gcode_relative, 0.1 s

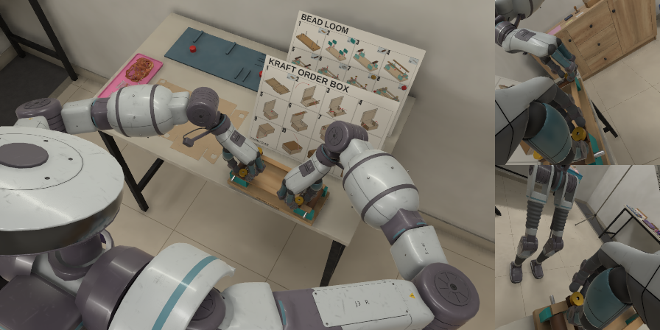R 542 -199 901, 0 0 -100, -70 72 0, 23, tips 21 36 154, 34 79 155, 9 79 155. L 552 -5 899, -1 0 -100, -5 100 0, 24, tips 22 -36 153, 34 -80 155, 9 -80 155. Base. Camera -41 -398 2068, 45 28 -85, 47 -88 -5

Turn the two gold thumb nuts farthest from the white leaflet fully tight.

T1 G91 G1 X0.0 Y0.0 Z0.0 A0.0 B0.0 C0.0 S13.8
T1 M100 (thumb) 0.1 2.3 0.0
T1 M100 (index) 0.0 -3.0 0.1
T2 G91 G1 X0.0 Y0.0 Z0.0 A0.0 B0.0 C0.0 S15.4
T2 M100 (thumb) 0.1 -1.1 0.0
T2 M100 (index) 0.0 2.2 0.1
T2 M100 (middle) 0.0 2.5 0.1
